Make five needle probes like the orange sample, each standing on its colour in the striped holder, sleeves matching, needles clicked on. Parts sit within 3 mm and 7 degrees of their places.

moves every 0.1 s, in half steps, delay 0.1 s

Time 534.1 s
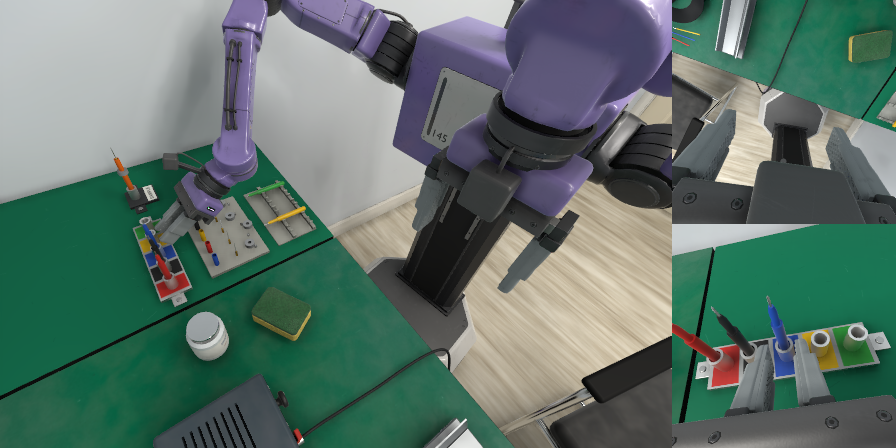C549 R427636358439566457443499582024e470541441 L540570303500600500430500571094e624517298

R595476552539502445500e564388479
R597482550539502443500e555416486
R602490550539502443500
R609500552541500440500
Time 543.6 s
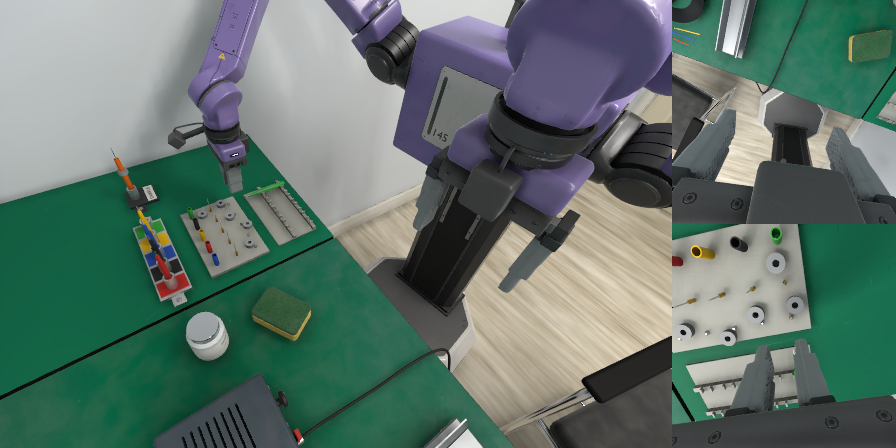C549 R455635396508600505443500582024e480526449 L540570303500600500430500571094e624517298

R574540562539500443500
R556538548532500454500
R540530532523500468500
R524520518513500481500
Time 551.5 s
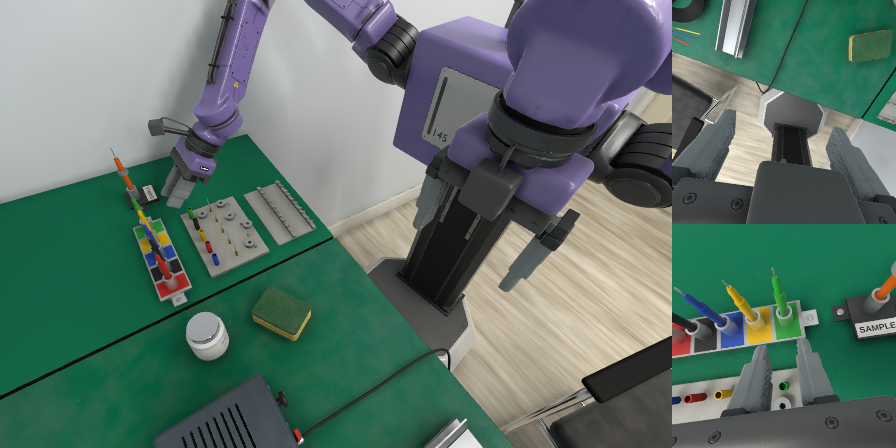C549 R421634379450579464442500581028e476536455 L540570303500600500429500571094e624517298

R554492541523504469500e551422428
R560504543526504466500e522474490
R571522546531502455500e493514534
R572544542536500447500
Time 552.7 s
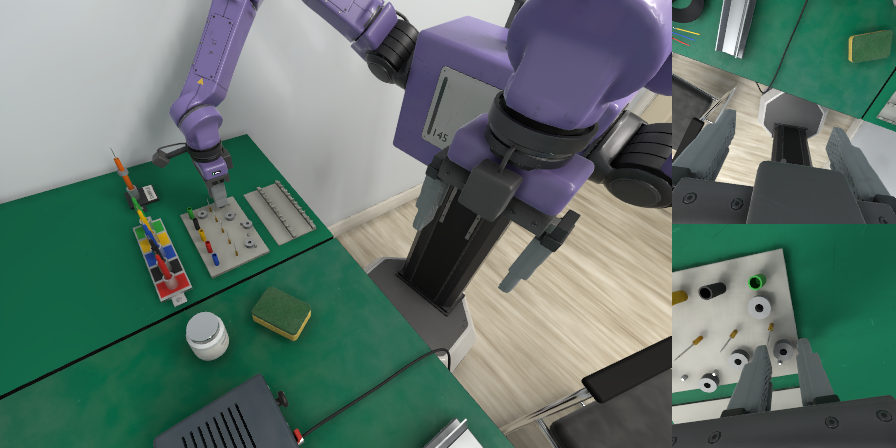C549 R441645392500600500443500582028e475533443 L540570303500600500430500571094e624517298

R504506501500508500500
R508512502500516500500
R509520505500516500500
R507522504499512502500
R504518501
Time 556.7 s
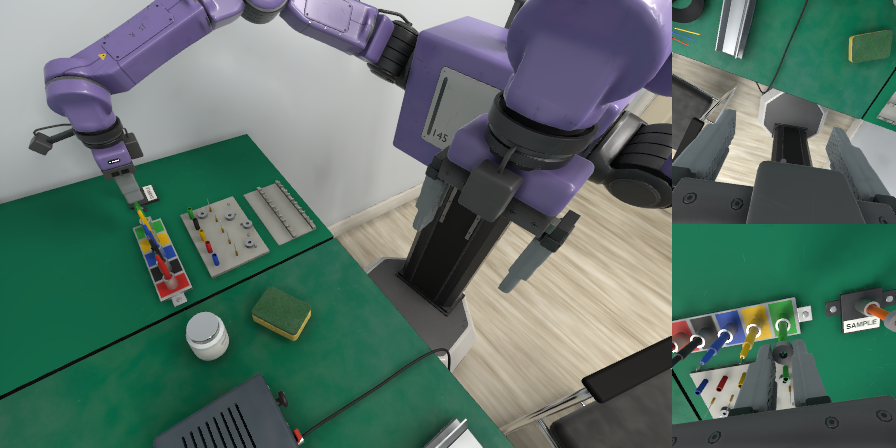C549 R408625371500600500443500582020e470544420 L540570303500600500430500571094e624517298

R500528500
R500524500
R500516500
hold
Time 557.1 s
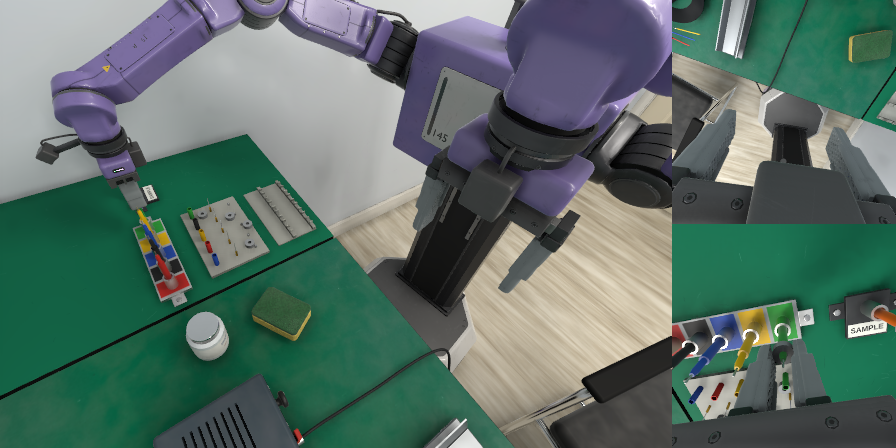C549 R408630371500600500443500582020e469546420 L540570303500600500430500571094e624517298

hold
hold
R500500500500500500510
R500500500500500500508
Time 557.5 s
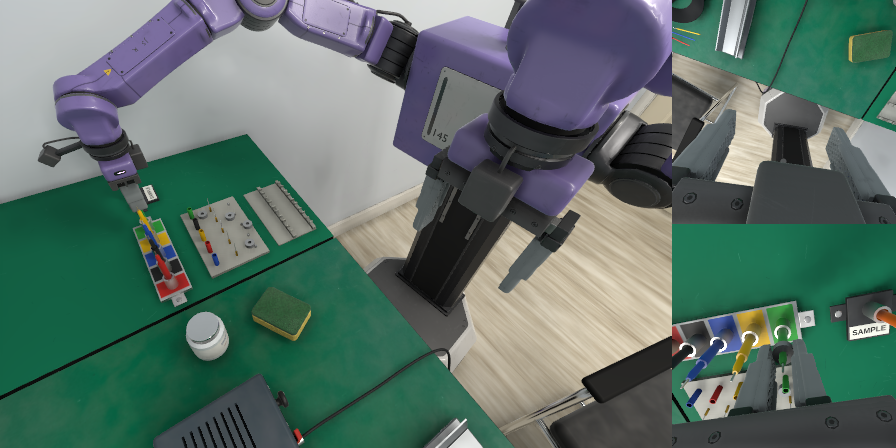C549 R408631371500600500443500582022e469546420 L540570303500600500430500571094e624517298

R502500501
R514500509
R528498517
R557498533
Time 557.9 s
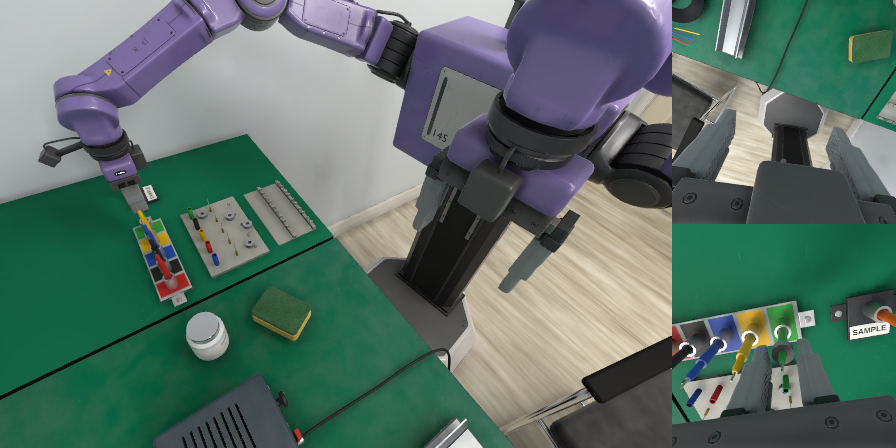C549 R409631372500600500443500582028e470545422 L540570303500600500430500571094e624517298

R584498544e520434568
R612508545e527430572
R629516538e532436563
R636526529e529448552
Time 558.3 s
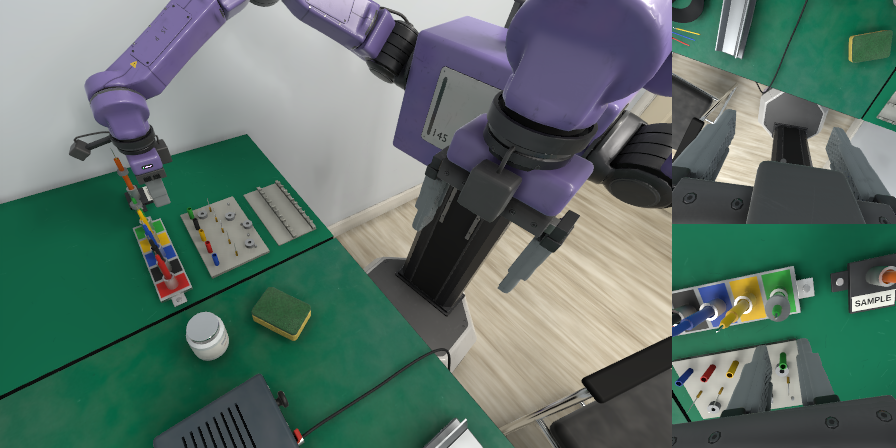C549 R419631377499600500443500582028e472537430 L540570303500600500430500571094e624517298

R633536524e527458538
R617550521e517476520
R593562518e506492502
R563562512e497504491
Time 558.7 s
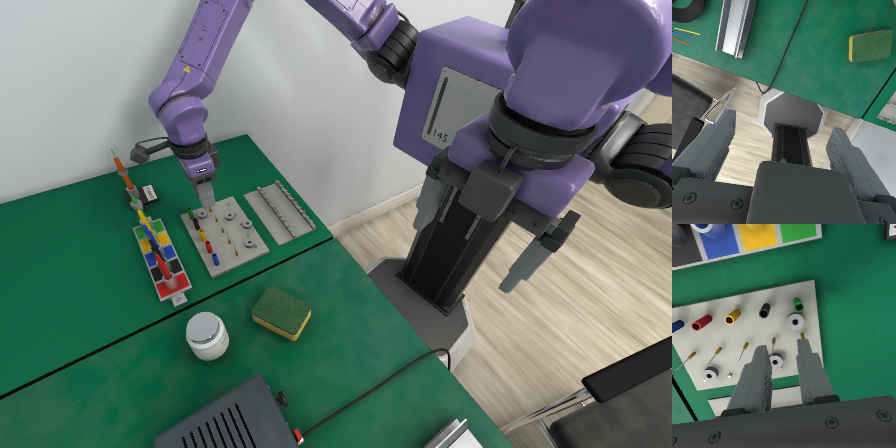C549 R443637382499600500443500582028e477529437 L540570303500600500430500571094e624517298

R540552507e494508487
R522532505e495508490
R510516503
hold
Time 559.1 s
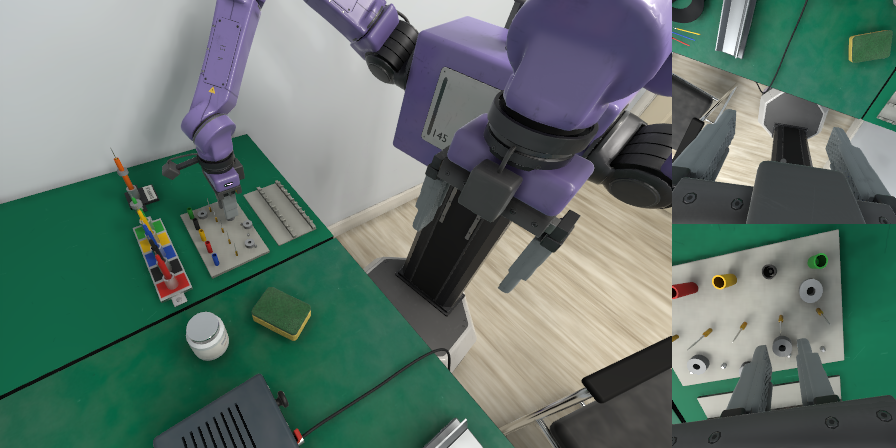C549 R449645383500600500443500582028e476530435 L540570303500600500430500571094e624517298

hold
hold
R500506500
R501514498
R501520498
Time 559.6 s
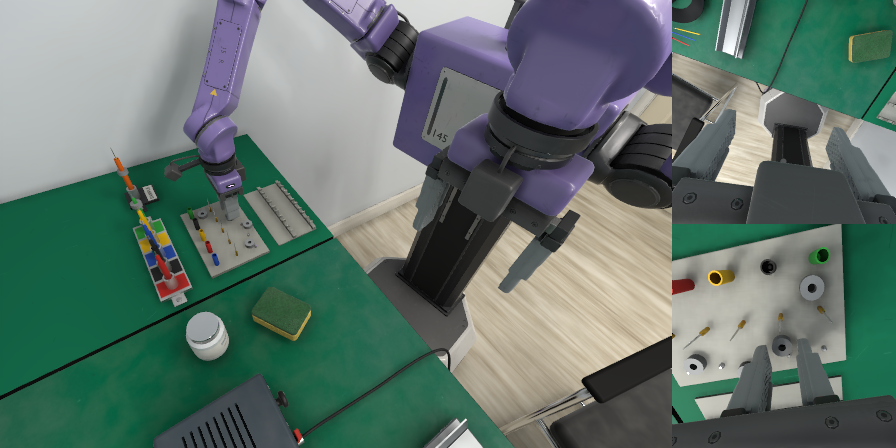C549 R450646384500600500443500582028e475531435 L540570303500600500430500571094e624517298

R501520498
R500514500
hold
R500502500
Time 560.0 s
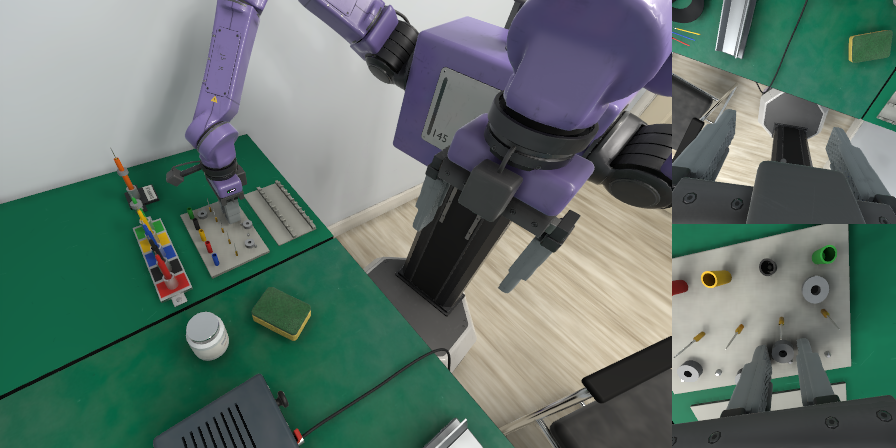C549 R450649383500600500443500582028e475532434 L540570303500600500430500571094e624517298

R500500500500498500488
hold
hold
hold
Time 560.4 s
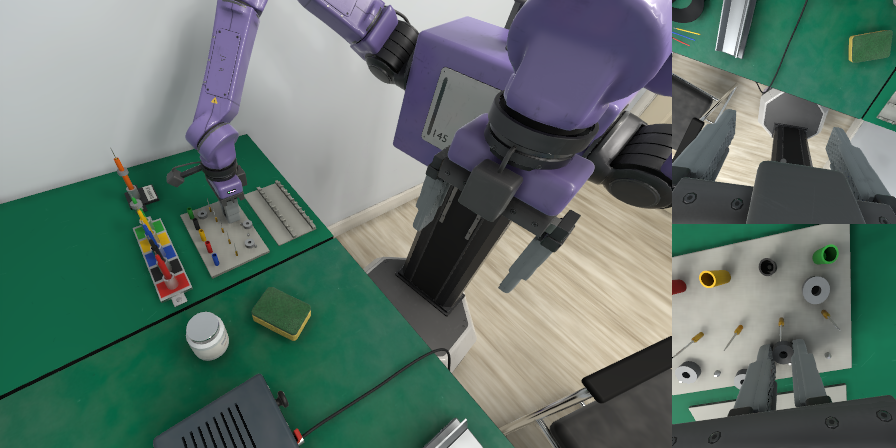C549 R450649383500600500443500582020e474532434 L540570303500600500430500571094e624517298

R500498500
R500488500
R500474500
R500454500
R500436500
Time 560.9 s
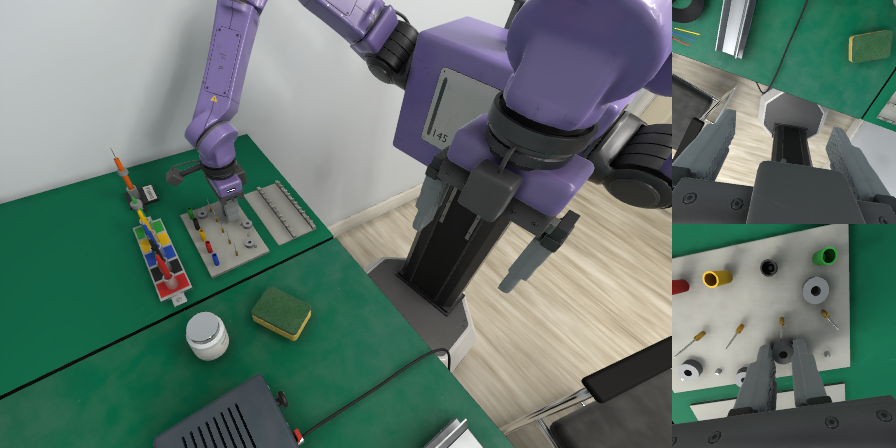C549 R449647383500600500442500582020e476531435 L540570303500600500430500571094e624517298

R495414496
R488400492e531460527
R464400480e523470512
R439410468e509486490
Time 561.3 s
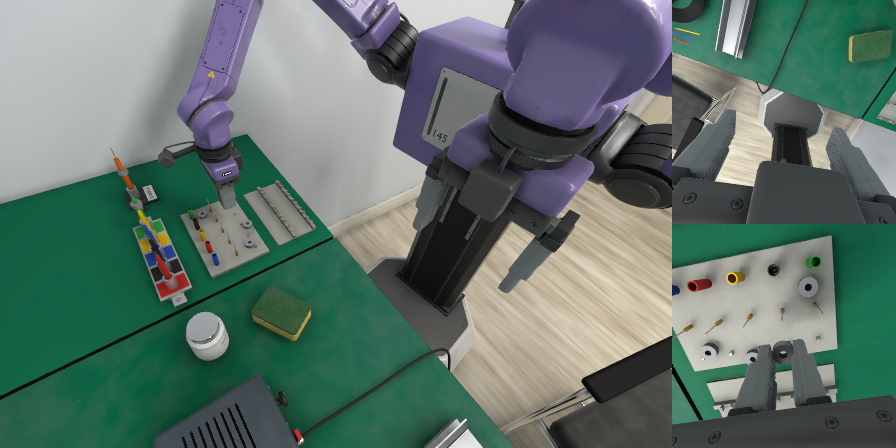C549 R448633383500600500442500582020e480525440 L540570303500600500430500571094e624517298

R414430453e492508468
R402446445e481522450
R395458441e477534436
R395466441e475542427
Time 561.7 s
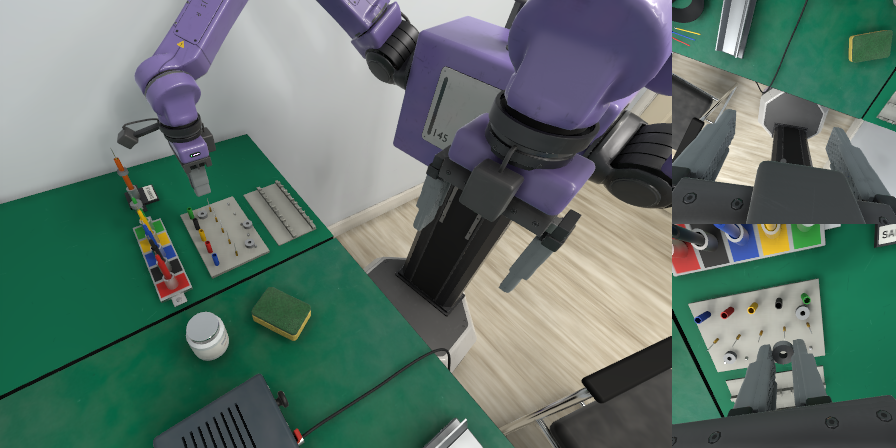C549 R435622375500600501442500582020e478527433 L540570303500600500430500571094e624517298

R398478439e475552422
R405492442e475560420
R425506453e480558431
R448512466
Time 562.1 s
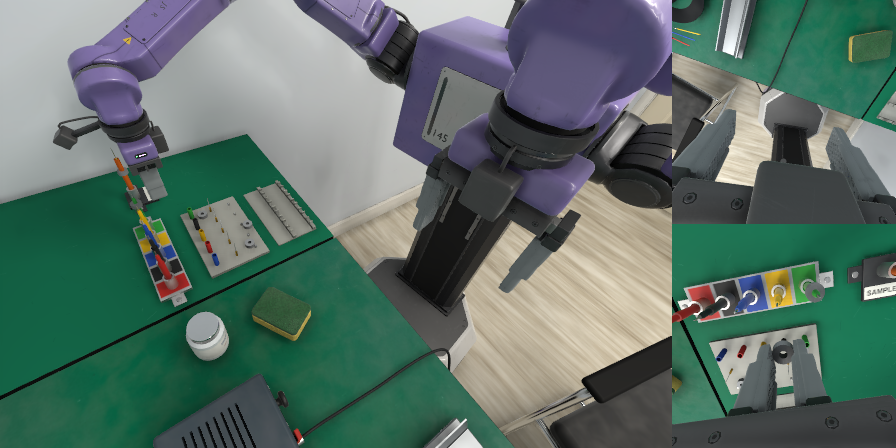C549 R419618366501600501442500582020e474536420 L540570303500600500430500571094e624517298

R472510483
hold
hold
hold
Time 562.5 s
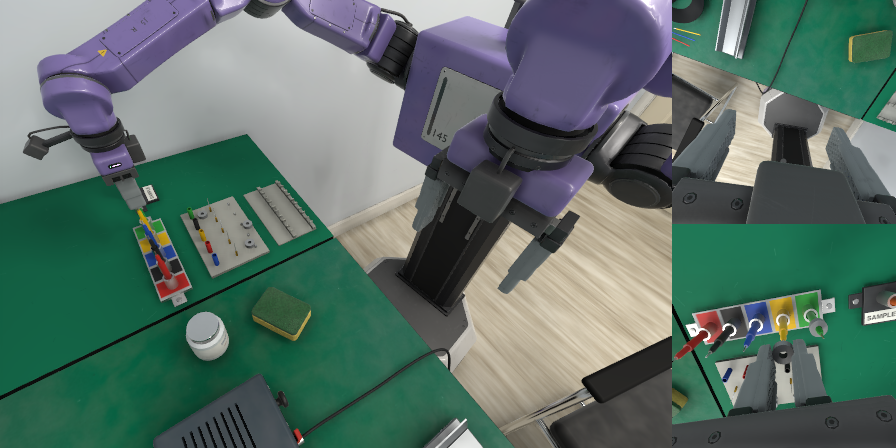C549 R414619363500600500442500582020e473540416 L540570303500600500430500571094e624517298

hold
R500508500
R500516500
R500524500
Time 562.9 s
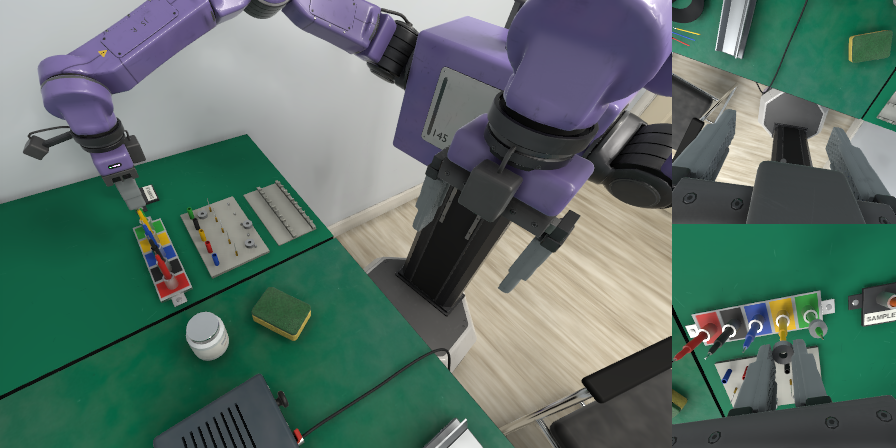C549 R414620363500600500442500582020e473540416 L540570303500600500430500571094e624517298

R500526500
R500528500
R500530500
R502530501
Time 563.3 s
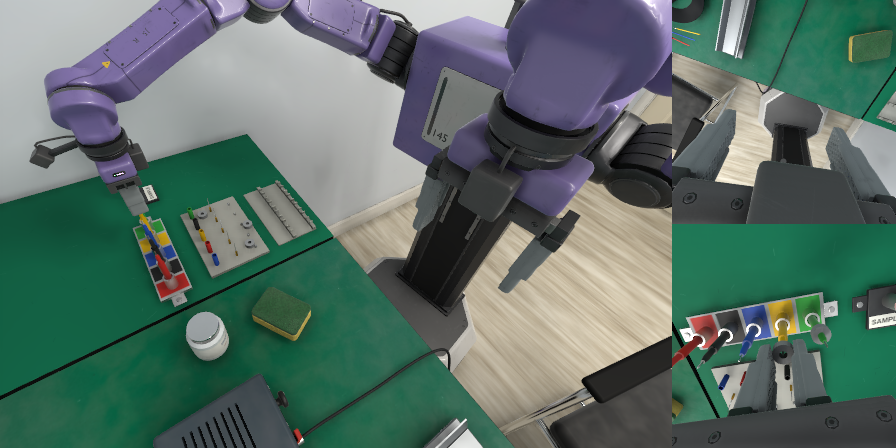C549 R414624363500600500442500582020e472542416 L540570303500600500430500571094e624517298

R500528500
R500526500
R500524500
R500516500
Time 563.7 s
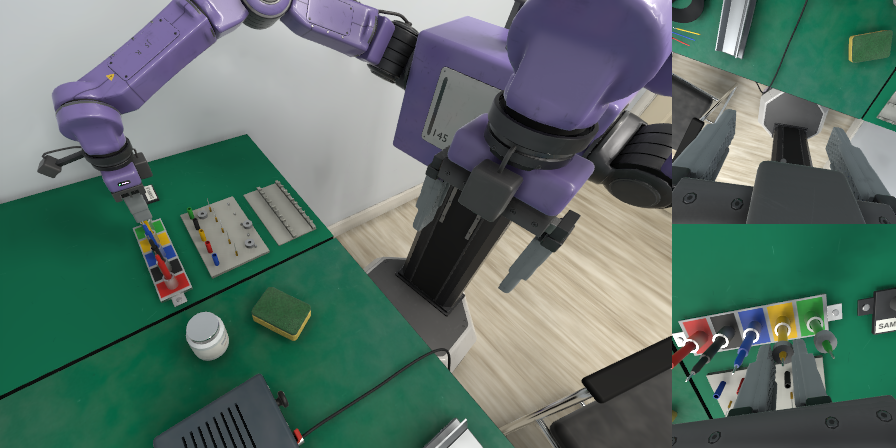C549 R414629363500600500442500582020e471544416 L540570303500600500430500571094e624517298

hold
hold
hold
R500500500500500500510
R500500500500500500508
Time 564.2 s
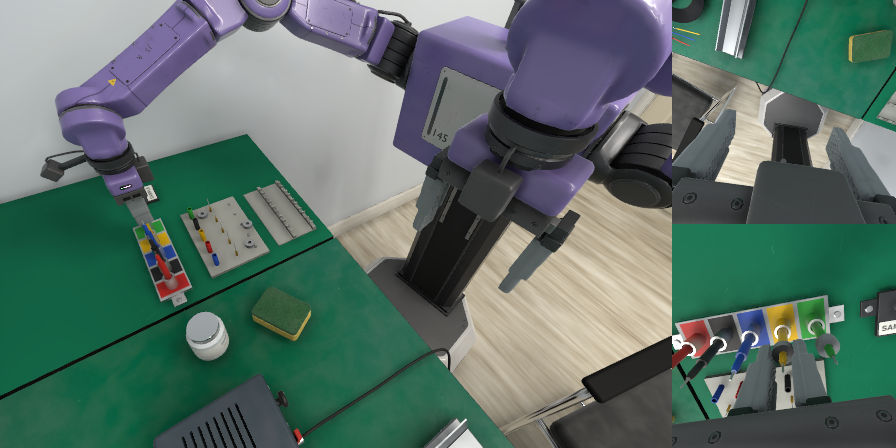C549 R414631363500600500442500582020e471545415 L540570303500600500430500571094e624517298

hold
hold
R504500501
R514500509500502500500
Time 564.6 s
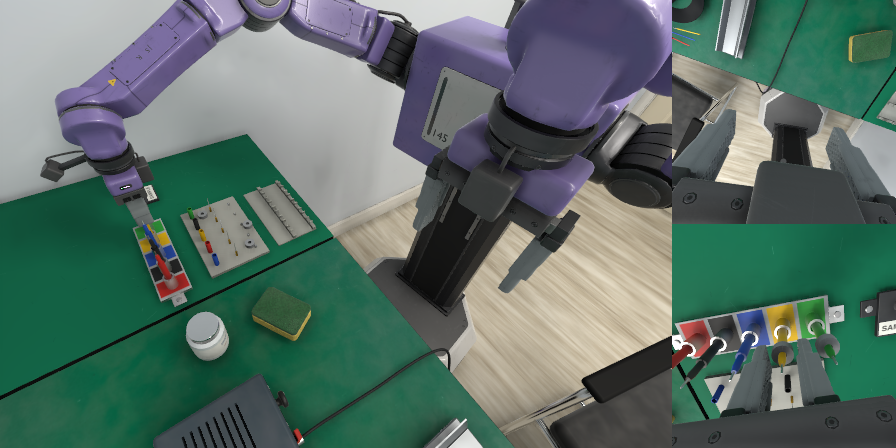C549 R414631362500600500443500582028e471545415 L540570303500600500430500571094e624517298

R527494519500504500500
R545472531500508500500
R555444539500510500500
R548408533498514499500e533420553
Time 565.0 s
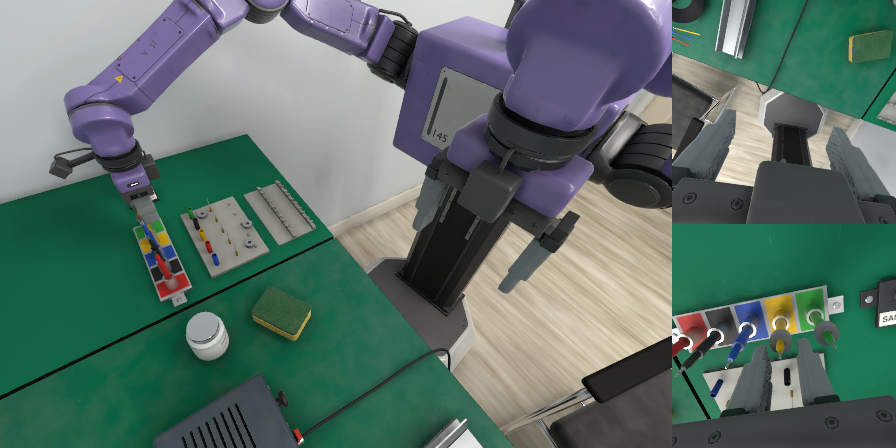C549 R417630365500600500444500583028e472541419 L540570303500600500430500571094e624517298

R539386521500514500500
R554392515500514500500
R582418518501516498500
R612452526501516498500
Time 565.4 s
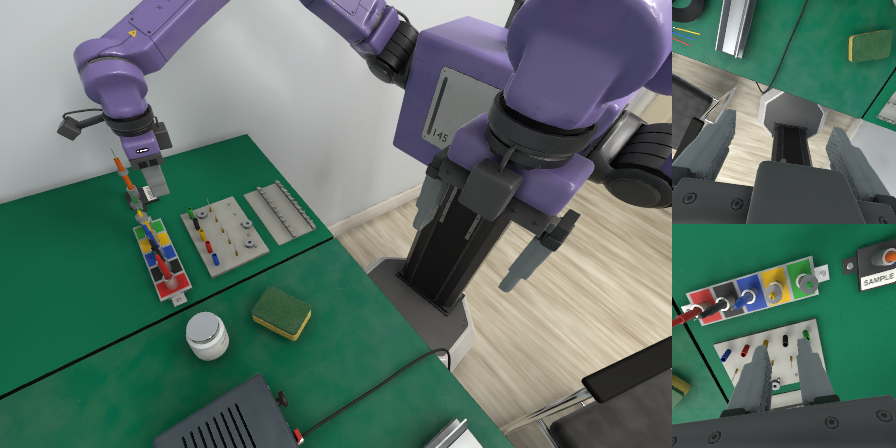C549 R425614369499600499450500587028e477528427 L540570303500600500430500571094e624517298

R629476531501514498500
R639492532503514499500
R637506530503514499500e554454549
R618530526501514498500e539468529
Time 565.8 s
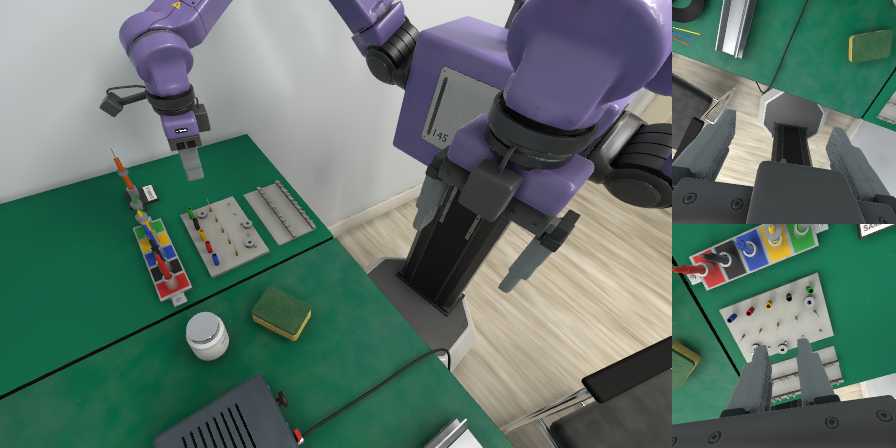C549 R446608374499600500459500591028e488516440 L540570303500600500430500571094e624517298

R589556518501514498500
R553582513501512498500
R525598506501510498500
R508606502501510498500
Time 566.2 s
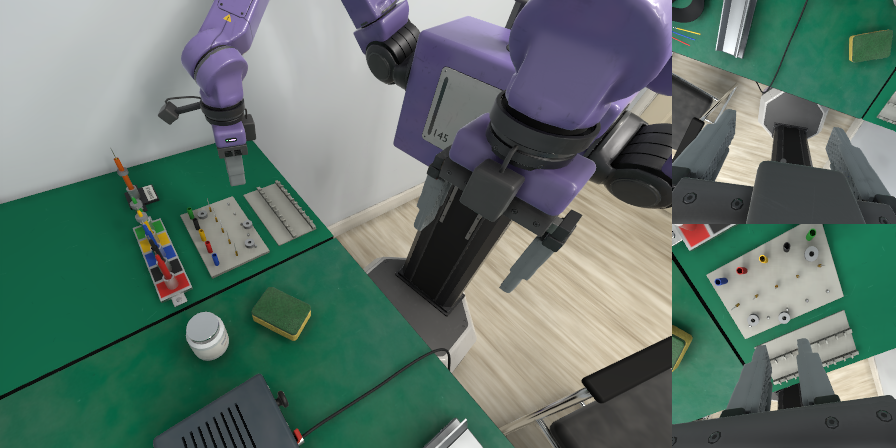C549 R460617377499600500466500594028e489516440 L540570303500600500430500571094e624517298

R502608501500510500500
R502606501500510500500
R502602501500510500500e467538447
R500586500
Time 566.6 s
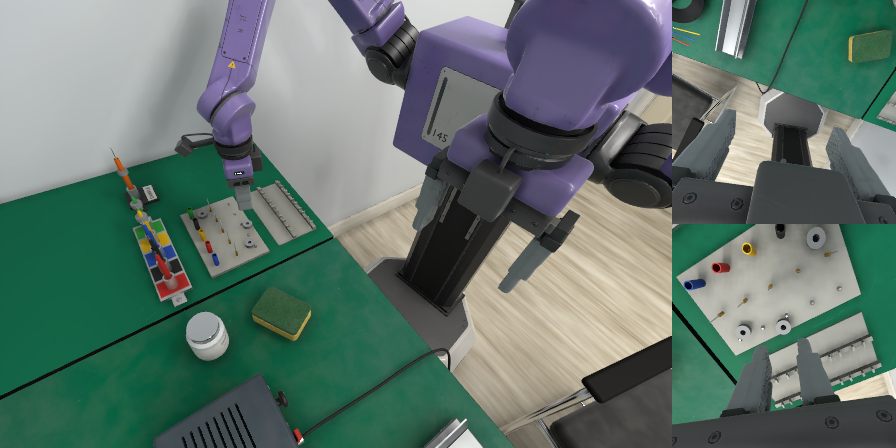C549 R461635377500600500471500596028e482522432 L540570303500600500430500571094e624517298

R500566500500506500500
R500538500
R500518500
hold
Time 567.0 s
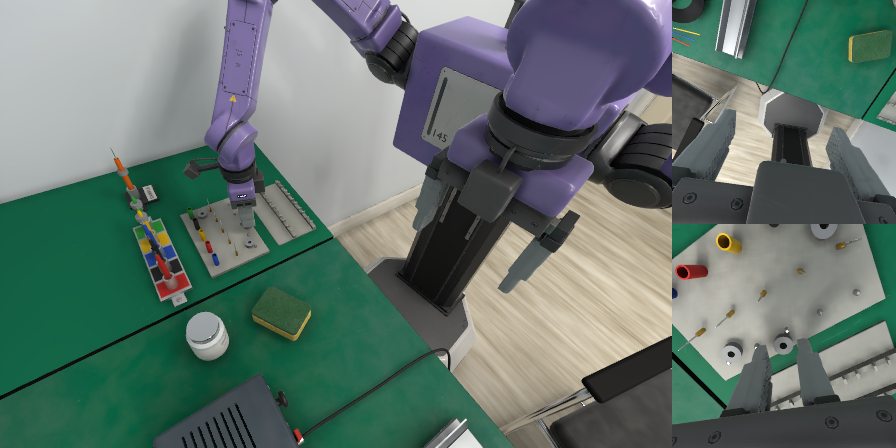C549 R461645377500600501474499597028e479526427 L540570303500600500430500571094e624517298

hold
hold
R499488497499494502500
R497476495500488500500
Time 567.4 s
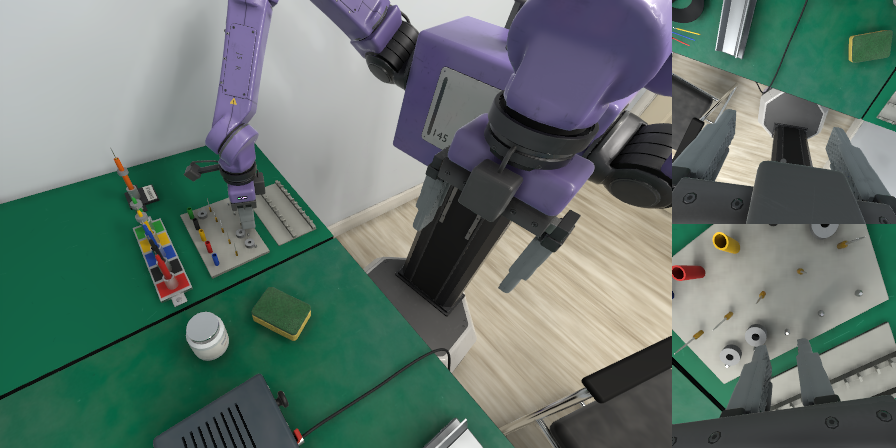C549 R461645377500600500474500596028e479526427 L540570303500600500430500571094e624517298

R494454487498478499500
R490442480498472499500
R485452474500464500500
R484476472500460500500
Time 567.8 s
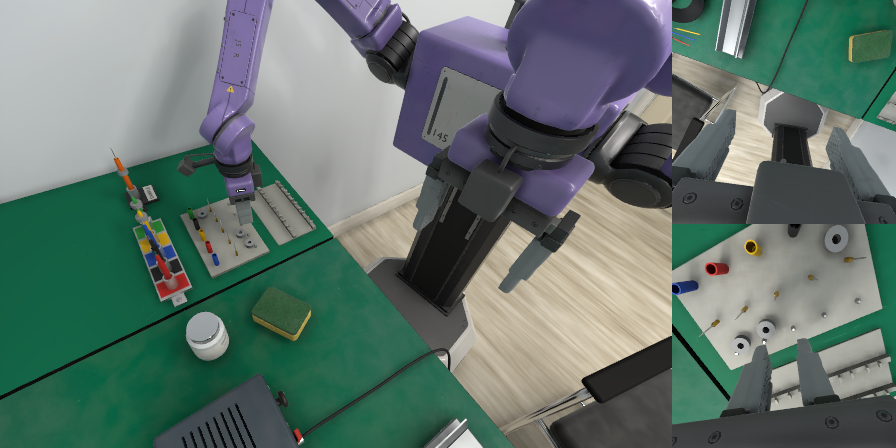C549 R460639375500600500463500593028e480524430 L540570303500600500430500571094e624517298

R486516472500460500500
R486544472500462500500
R488554479500468500500
R492546485500476500500
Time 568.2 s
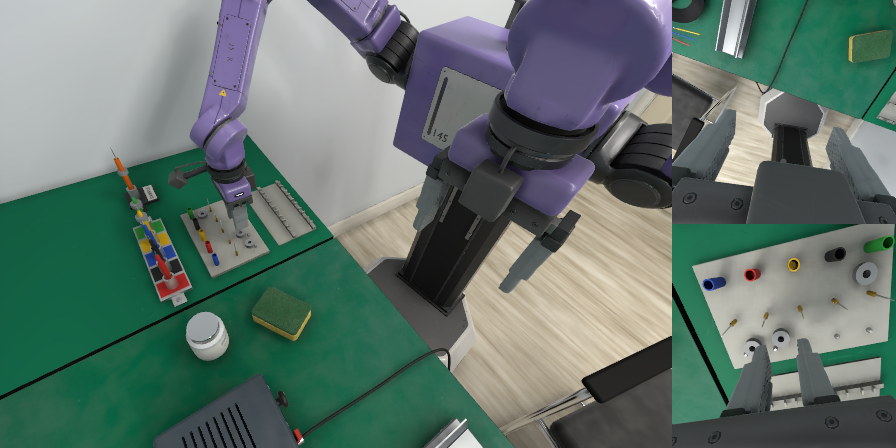C549 R457642370500600500441500581028e477529427 L540570303500600500430500571094e624517298

R496528492500486500500
hold
hold
hold
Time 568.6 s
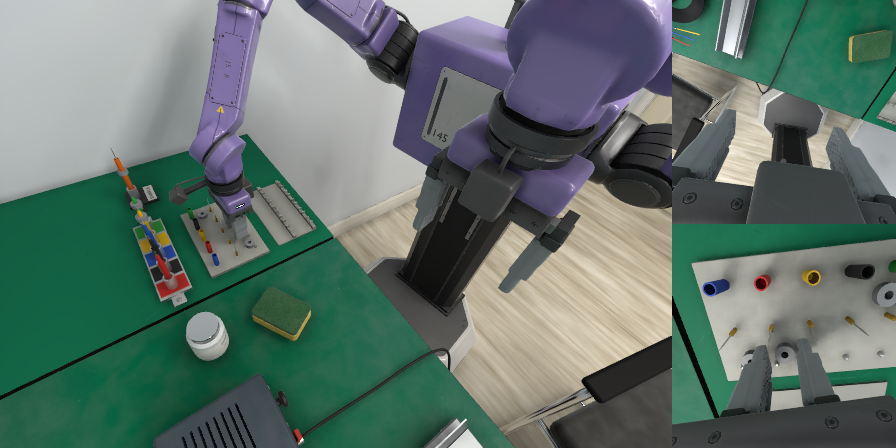C549 R456646369500600500436500577028e476531425 L540570303500600500430500571094e624517298

R500508500
R500514500e499504489
R500520500
R500522500
R500516500
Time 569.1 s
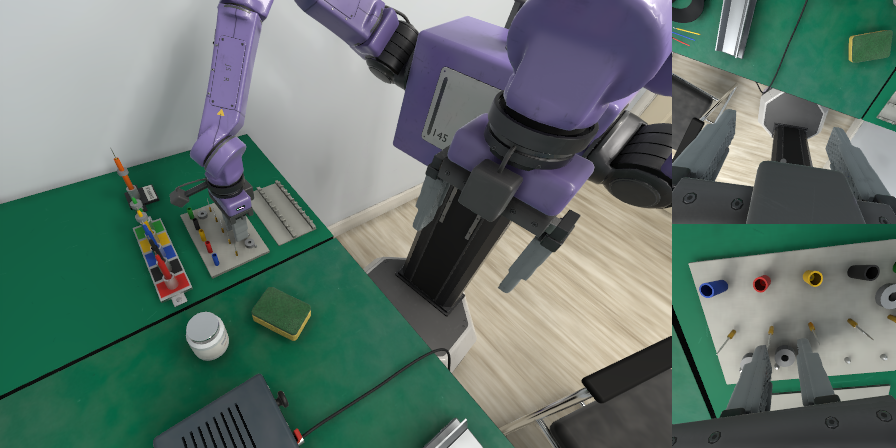C549 R456648369500600500436500577028e475532423 L540570303500600500430500571094e624517298

hold
hold
R500500500500500500488
hold
